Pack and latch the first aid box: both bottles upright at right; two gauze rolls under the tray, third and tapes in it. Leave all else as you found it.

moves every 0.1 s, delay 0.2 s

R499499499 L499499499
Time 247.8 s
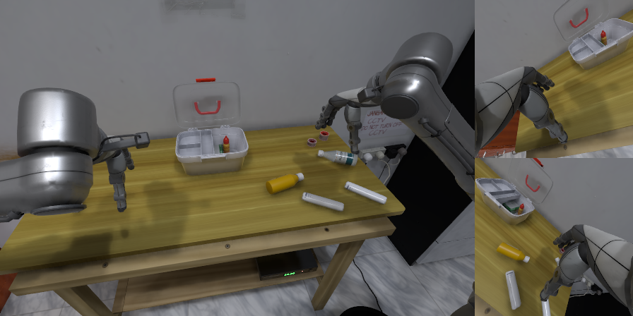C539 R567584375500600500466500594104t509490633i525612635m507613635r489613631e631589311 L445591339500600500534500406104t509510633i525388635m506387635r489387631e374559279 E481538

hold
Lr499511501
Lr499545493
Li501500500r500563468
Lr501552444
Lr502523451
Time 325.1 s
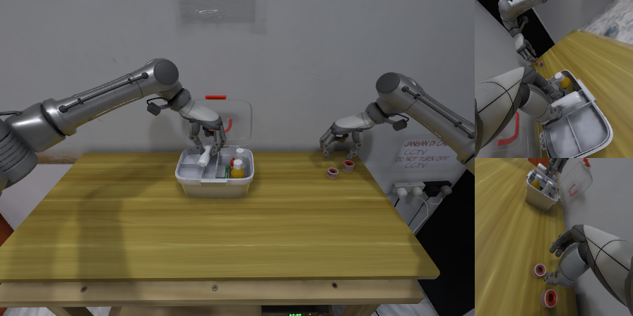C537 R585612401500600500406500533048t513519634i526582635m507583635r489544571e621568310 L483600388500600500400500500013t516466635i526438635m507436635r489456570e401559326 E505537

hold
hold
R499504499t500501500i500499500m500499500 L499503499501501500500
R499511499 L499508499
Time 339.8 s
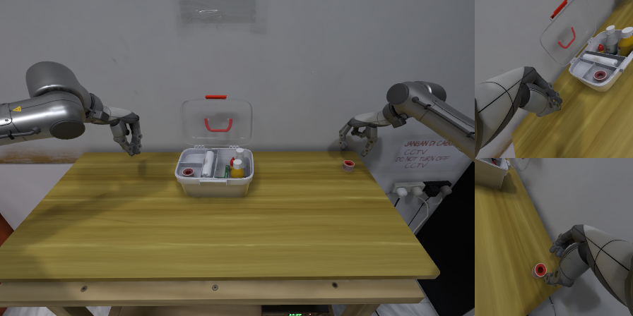C537 R600612410500600500435500576048t513518635i526583636m507582636r489543571e626568306 L433593380500600500465500406000t518455635i526445636m506445635r489456566e365546289 E505537

R500518499500500499500
R500525499
R500526499
R500521499
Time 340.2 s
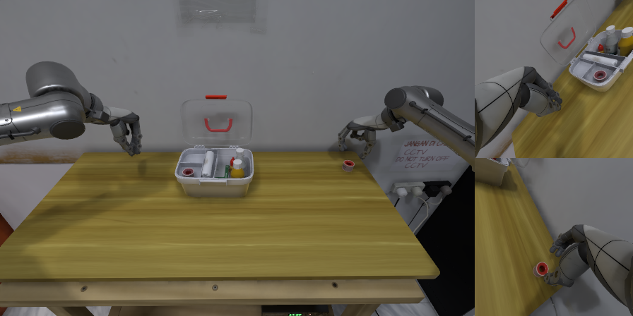C537 R601618411501600500435501576048t513518635i526583636m507582636r489543571e625572306 L433593380500600500465500406000t518455635i526445636m506445635r489456566e365546289 E505537

R500514499501500500500
R500509498
R500504498
Re497498504
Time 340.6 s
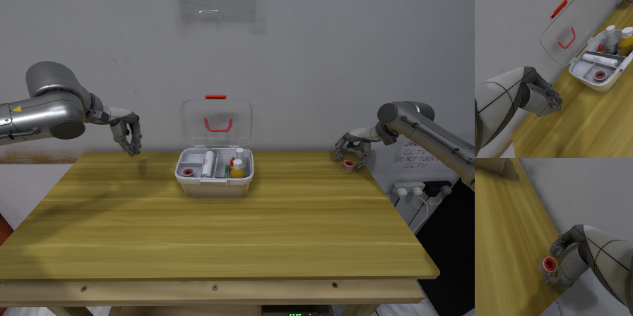C537 R601626411501600500435500576048t513518635i526583636m507582636r489543571e625575305 L433593380500600500465500406000t518455635i526445636m506445635r489456566e365546289 E505537

hold
Rt501503500i500498500m500498500
Rt501507500i500495500m500495500
Rt502510500i500492500m500492500
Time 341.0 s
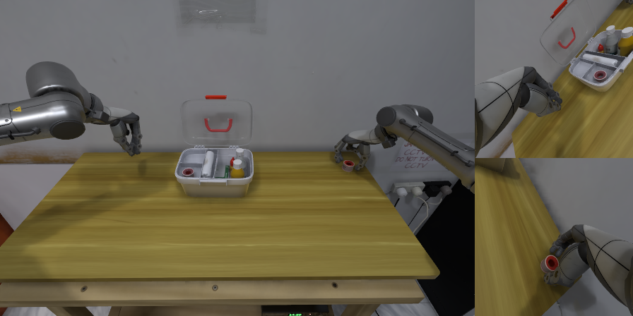C537 R601627410501600500435500576048t513518635i526583636m507582636r489543571e625575305 L433593380500600500465500406000t518455635i526445636m506445635r489456566e365546289 E505537

Rt502511500i500490500m500490500
Rt501505500i500494500m500494500
Rt500500499i500499500m500498500
Rt501505498i499498499m500499499
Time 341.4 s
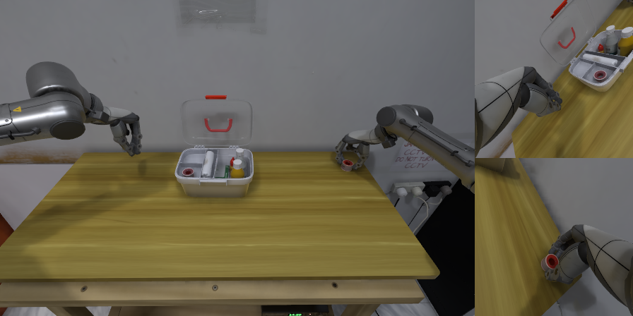C537 R601627410501600500435500576031t515528635i526575636m507574636r489543571e625575305 L433593380500600500465500406000t518455635i526445636m506445635r489456566e365546289 E505537

Rt501511497i499496498m500497498r500501498
Rt501513497i499494498m500495498r500500497
Rt501512498r500500497
Rt501511498r500500497
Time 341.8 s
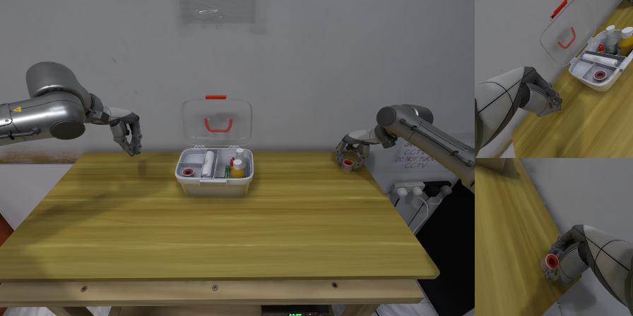C537 R601627410501600500435500576029t515528634i526574635m507573635r489544570e625575305 L433593380500600500465500406000t518455635i526445636m506445635r489456566e365546289 E505537

Rt501511498r500500497
Rt501511497r500500497
Rt501511497r500501497
Rt501511497r500501497
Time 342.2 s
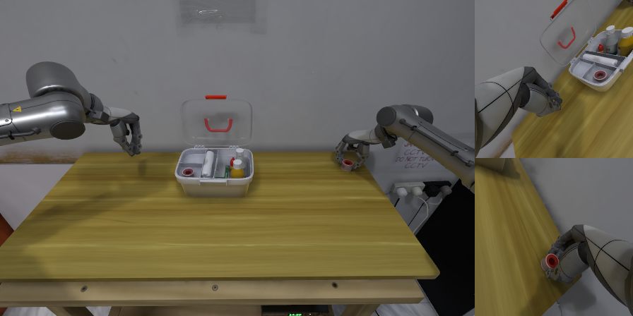C537 R601627410501600500435500576028t515529634i526574635m507573635r489544566e625575305 L433593380500600500465500406000t518455635i526445636m506445635r489456566e365546289 E505537

Rt500511497r500501497
R499499499t500511498
Rt500511498r500501498
Rt500511498
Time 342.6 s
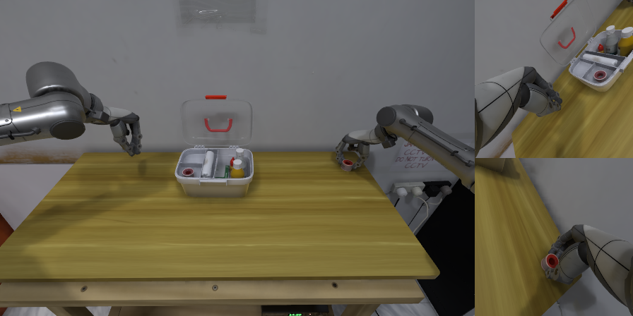C537 R601627410501600500435500576028t515529634i526574635m507573635r489545562e625575305 L433593380500600500465500406000t518455635i526445636m506445635r489456566e365546289 E505537

Rt500511497r500501499
Rt500511497
R500496498t500511497
R500490498t500511497
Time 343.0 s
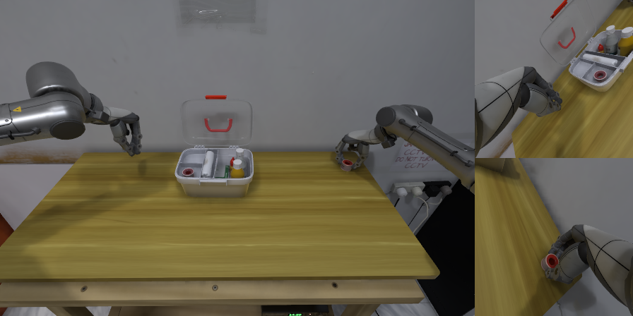C537 R600627411501600500435500576028t515529634i526574635m507573635r489546560e625575305 L433593380500600500465500406000t518455634i526445636m506445635r489456566e365546289 E505537

R497482498t500511497
R490475497t500511497
R479473494t500511498
R465475491t500511498
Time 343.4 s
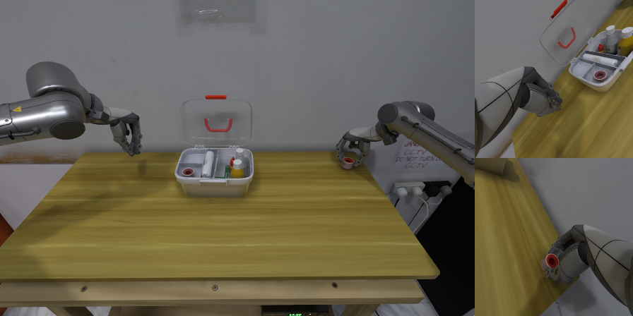C537 R600623410501600501435500576028t515529634i526574635m507573635r489546560e626573305 L433593380500600500465500406000t518455635i526445636m506445635r489456566e365546289 E505537

R456477489t500511498
R453479489t500511497e496493505
R452480489t500511497e494492506
R451480488t500511497
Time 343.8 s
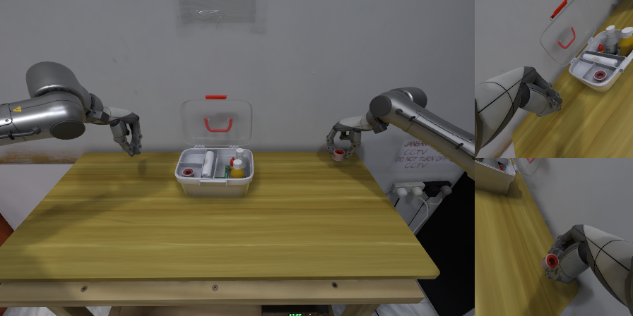C537 R584612407501600501436500576028t515529634i526574635m507573635r489546560e627569305 L433593380500600500465500406000t518455635i526445636m506445635r489456566e365546289 E505537

R451480488t500511497
R452481488t500511497
R452480489t500511497
R452480489t500511498
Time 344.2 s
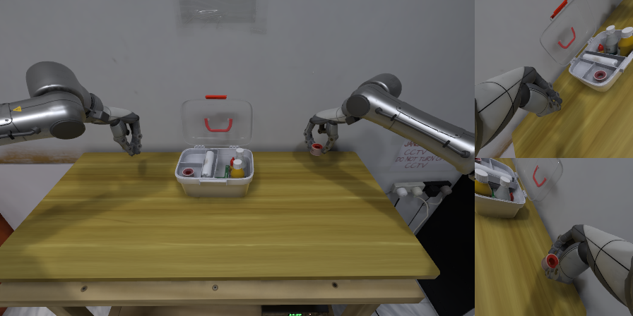C537 R565604402501600501436500577028t515529634i526574635m507573635r489546560e624567308 L433593380500600500465500406000t518455635i526445636m506445635r489456566e365546289 E505537

R452480489t500511498
R453480488t500511498
R451481489t500511497
R451484490t500511497e471492517
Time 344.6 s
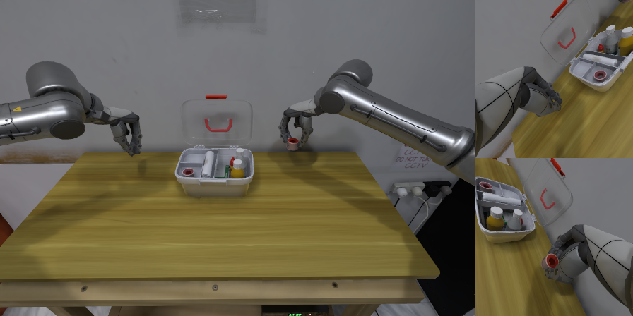C537 R541595397501600501436500576028t515529634i526574635m507573635r489546560e614564315 L433593380500600500465500406000t518455635i526445636m506445635r489456566e365546289 E505537

R450488492t500511497e468492517
R449491494500500501500t500511497e465493517
R449496496t500511497m499494498
R449500499t500511498
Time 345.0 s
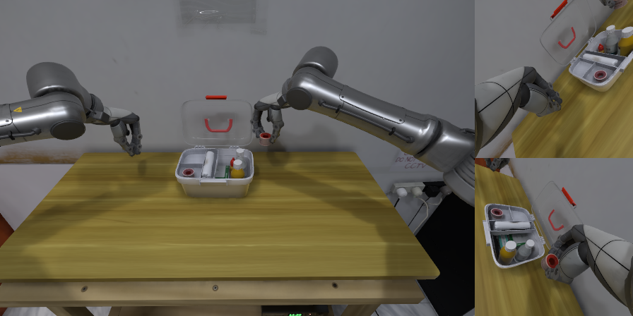C537 R520590394501600500436500577028t515529634i526574635m507573635r489546560e601561322 L433594380500600500465500406000t518455634i526445636m506445635r489456566e365546289 E505537

R449504501t500511498
R449507503t499511497m500495498
R450510504t499511497
R453510505t499511497
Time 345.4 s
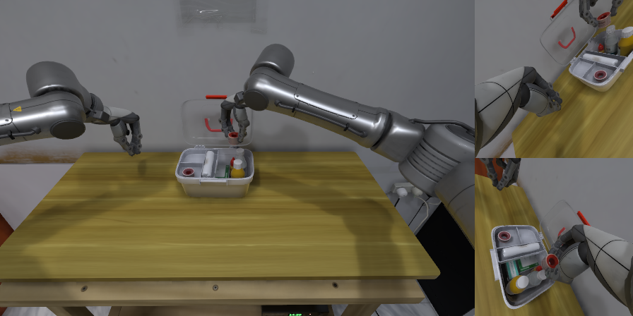C537 R497590394500600500436500577028t515529634i526574635m506572635r489546560e583560327 L433593380500600500465500406000t518455635i526445636m506445635r489456566e365546289 E505537

R458510504t499511497
R466508503t499511497
R476505502t499511497
R485503501t499511497
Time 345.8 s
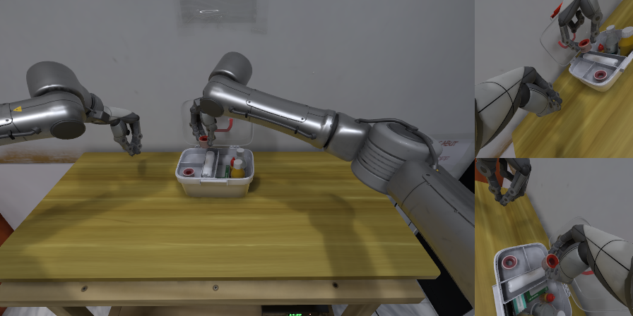C537 R479594396501600500436501577028t515529634i526574635m506572635r489546560e569561329 L433593380500600500465500406000t518455634i526445636m506445635r489456566e365546289 E505537

R492501500t499511497
R498500500t499511497
Rt499511498
Rt499511498
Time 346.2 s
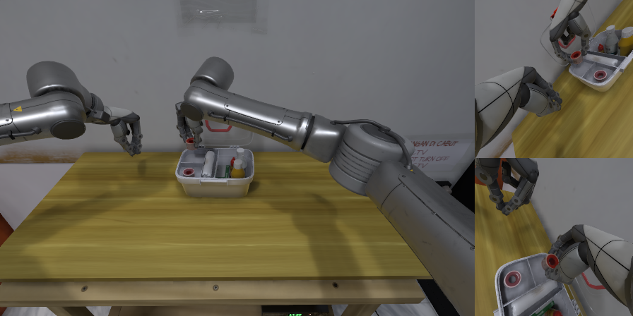C537 R471596397500600500436500577028t515529634i526574635m506572635r489546560e560561329 L434593380500600500465500406000t518455634i526445636m506445635r489456566e365546289 E505537

Rt499511497
Rt499511497
Rt499511497
Rt498511497
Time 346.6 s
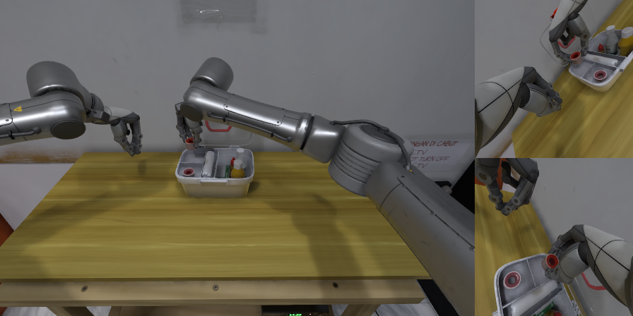C537 R471597397500600500436500577028t515529634i526574635m506572635r489546560e560562329 L434593380500600500465500406000t518455635i526445636m506445635r489456566e365546289 E505537

R502498499t498511497
Rt498511497
Rt498511497
Rt498511498
Rt498511498
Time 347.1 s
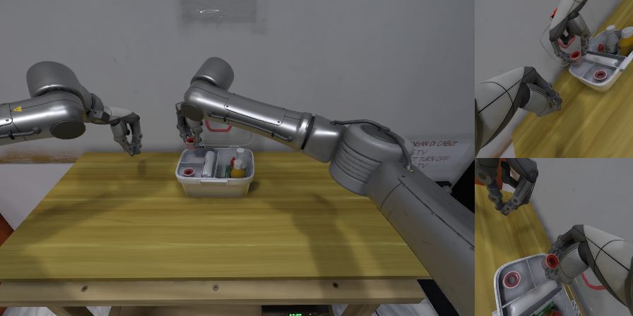C537 R471596397500600500436500577028t515529634i526574635m506572635r489546560e561562329 L434593380500600500465500406000t518455635i526445636m506445635r489456566e365546289 E505537

Rt498511497
Rt498511497
Rt498511497
Rt498511497
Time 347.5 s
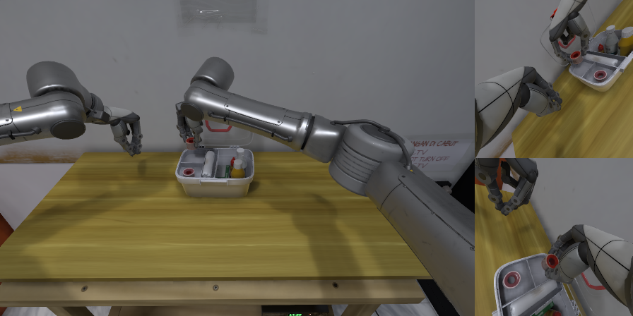C537 R471596397500600500436500577028t515529634i526574635m506572635r489546560e561562329 L434593380500600500465500406000t518455635i526445636m506445635r489456566e365546289 E505537

Rt498511497
Rt498511497
Rt498511497
Rt498511497
Rt497511497
Rt497511498
Rt497511498
Rt497511497
Rt497511497
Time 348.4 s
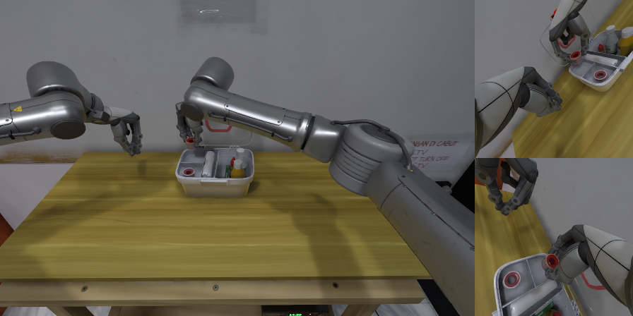C537 R471596397500600500436500577028t515529634i526574635m506572635r489546560e561562329 L434593380500600500465500406000t518455635i526445636m506445635r489456566e365546289 E505537

Rt497511497
Rt497511497
Rt497511497
Rt497511497
Rt497511497
Rt497511497
Rt497511497
Rt497511497
R501501498500499500500t497511497
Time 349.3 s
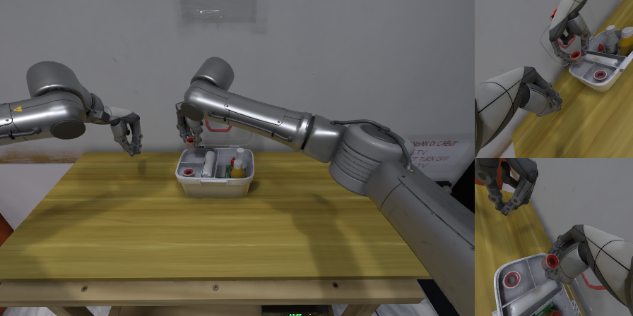C537 R471596397500600500436500577028t515529634i526574635m506572635r489546560e561562329 L434593380500600500465500406000t518455634i526445636m506445635r489456566e365546289 E505537

R501504498500497500500t496511497
R501508498500494500500t496511498
R500510498500490500500t496511498e498502500
R500511498500489500500t496511497
R501510498500493500500t496511497
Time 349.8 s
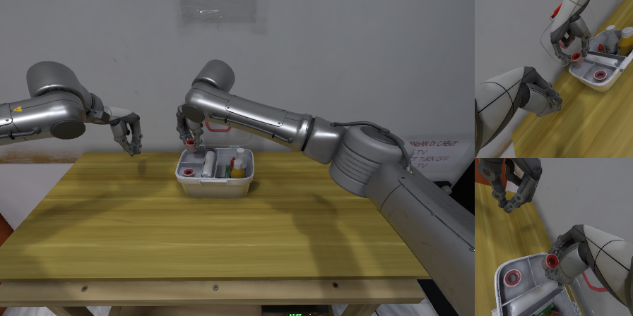C537 R471599397500600500431500572028t515529634i526574635m506572635r489546560e561563329 L434593380500600500465500406000t518455634i526445636m506445635r489456566e365546289 E505537

R501512498500497500500t496511497
R501513498t496511497
R501513498t496511497
R501510498t496511497
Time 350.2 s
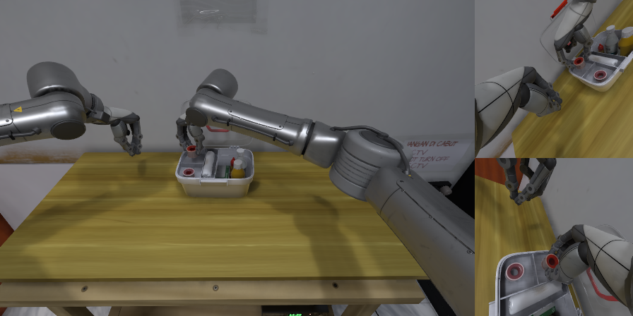C537 R471604396501600500424500565028t515529634i526574635m506572635r489546560e561565328 L434593380500600500465500406000t518455634i526445636m506445635r489456566e365546289 E505537

R501506499t498506499i500497500m500498500
Rt500501500i500499500m500499500
Rt500499500i500501500m500501500
hold
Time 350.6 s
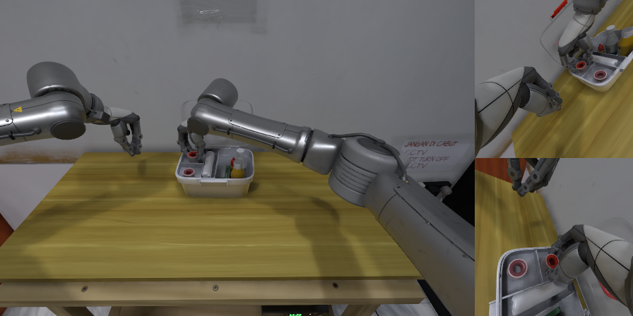C537 R471609396501600500424500565029t515528634i526574635m506573635r489546560e561568328 L434593380500600500465500406000t518455634i526445636m506445635r489456566e365546289 E505537

Rt500499500i500501500m500501500
Ri500501500m500501500
Rt500498500i500502500m500502500
hold
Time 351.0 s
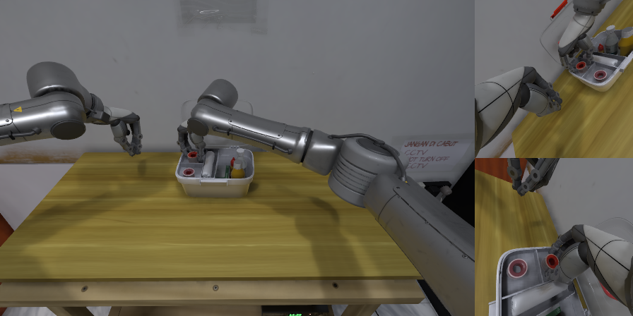C537 R471609396501600500424500565032t515527634i526575635m506574635r489546560e561568328 L434593380500600500465500406000t518455634i526445636m506445635r489456566e365546289 E505537

Rt500498500m500502500r500499504
Rr500498504
hold
hold
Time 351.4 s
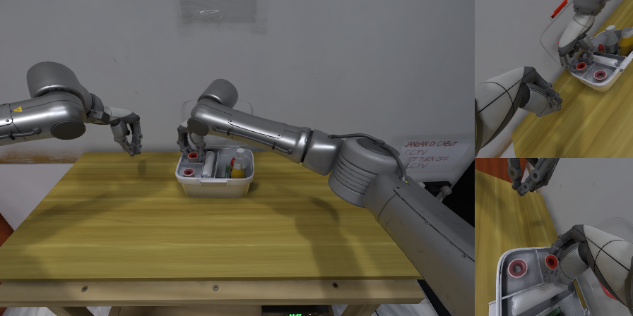C537 R471609396501600500424500565036t514525634i526577635m506576635r489545562e561568328 L434593380500600500465500406000t518455634i526445636m506445635r489456566e365546289 E505537

R501492499
R501483499
R503475499r500500502
R505473500501500500500t500502500i500499500m500498500r500499507
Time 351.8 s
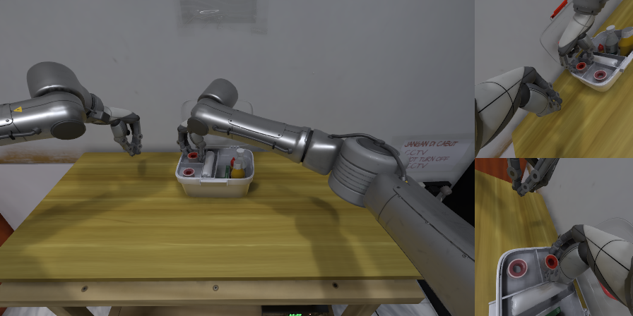C537 R471607396501600500424500565036t514524634i526577635m507577635r489544564e561566328 L434593380500600500465500406000t518455634i526445636m506445635r489456566e365546289 E505537

R506475501503502500500t501505500i500495500m500495500
R507478501505504500500
R509481500509508500500t501504500i500496500m500497500
R509481500513511501500t500504499m500498499
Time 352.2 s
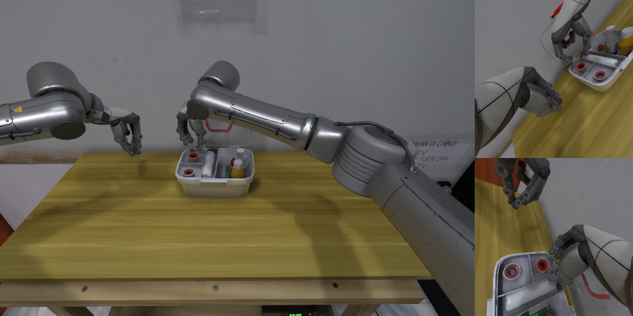C537 R472596397501600503426498567030t515528634i526574635m506573635r489543570e564561329 L434593380500600500465500406000t518455635i526445636m506445635r489456566e365546289 E505537

R509482500514512502500t500500501m500499500
R509483500514513503500t500501500i499499500m500499500e512503499
R509483500514513503500t500505499i499497500m500497500r500500498
R509482500515512504500t500500499i500499500m501500500r500500501
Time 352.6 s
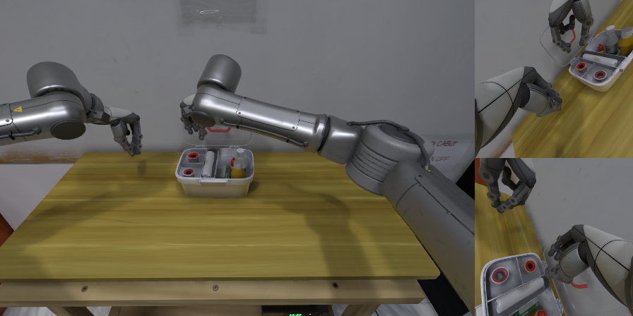C537 R476588399500598522438483576025t515530634i526572635m506571635r489543571e570562329 L434593380500600500465500406000t518455635i526445636m506445635r489456566e365546289 E505537

R509483501515512505500t500498500m500501500r500500501
R509484501514512505500i500501500
R508483501514511505500i500501500
R508483500515511506500
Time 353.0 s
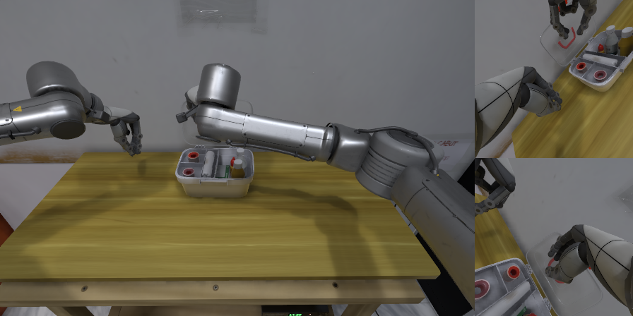C537 R480581400500591542454462581023t515531634i526570635m507571635r489543571e573565328 L433593380500600500465500406000t518455634i526445636m506445635r489456566e365546289 E505537

R509484501515511507500
R509484501515511507500
R509484501515510508500
R509484501515510509500e497511498
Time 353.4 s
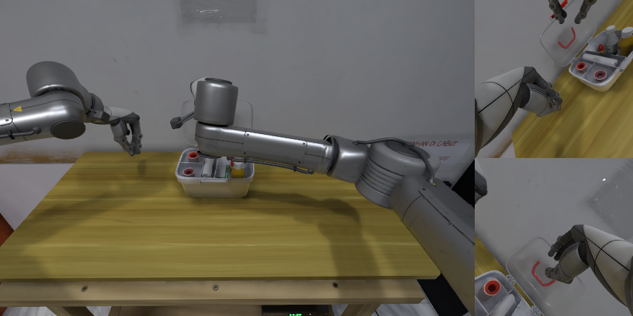C537 R483573402500579561472441576025t515530634i525571635m506571635r489543571e573570327 L433593380500600500465500406000t518455634i526445636m506445635r489456566e365546289 E505537

R509484502514509509500e495508499
R509485502513508508500e495508499
R507488501511506507500e496507499
R505490501508504505500
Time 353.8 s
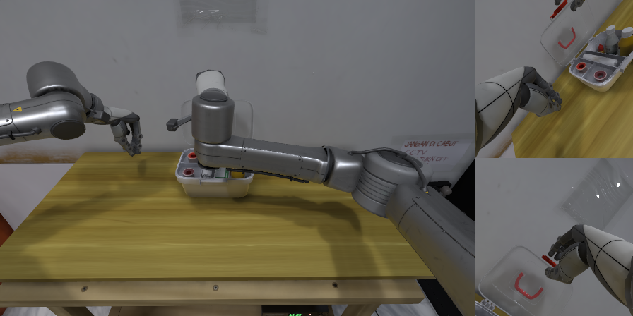C537 R486566403500566575489426566025t515530634i525571635m506571635r489543571e573574327 L433593380500600500465500406000t518455634i526445636m506445635r489456566e365546289 E505537

R504494500
R502497499501501501500
R501499499
hold
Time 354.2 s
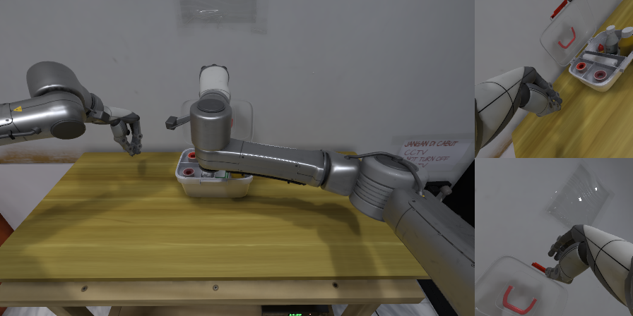C537 R488562404500557582499418557025t515530634i525571635m506571635r489543571e572575327 L434593380500600500465500406000t518455634i526445636m506445635r489456566e365546289 E505537

hold
hold
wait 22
R502502503
R502505508
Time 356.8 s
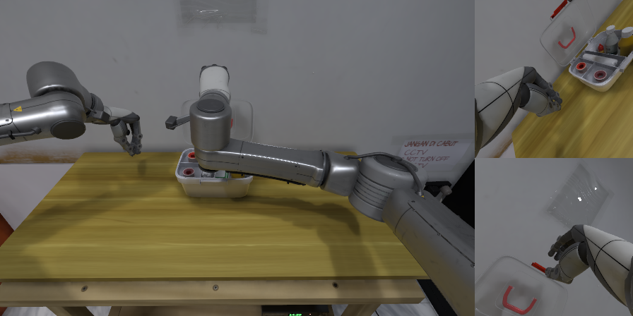C537 R488562404500557582500418557025t515530634i525571635m506571635r489543571e572576327 L433593380500600500465500406000t518455634i526445636m506445635r489456566e365546289 E505537

R503509514
R503511517
R503511517
R502509513e496501500
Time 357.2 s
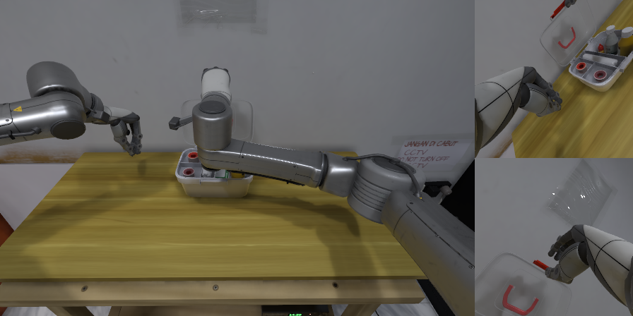C537 R489566410500557582500418557025t515530634i525571635m506571635r489543571e571577326 L433593380500600500465500406000t518455635i526445636m506445635r489456566e365546289 E505537

R501507509e497500500
R500504505e497500500
R501501502500500500500
R501499500
